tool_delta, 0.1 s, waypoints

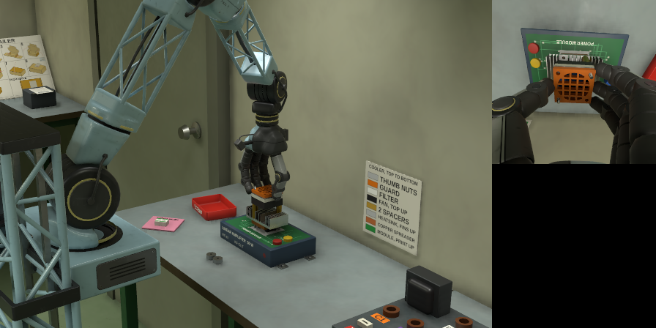R 53 727 1982, 0 100 0, -57 0 82, 56, tips 0 -41 176, 30 38 178, 0 38 178, -30 38 178. Camera 896, 0 32 95, 100 0 0

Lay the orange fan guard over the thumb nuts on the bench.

R500500470500500499486t500508499i500496499m500496499r500496499
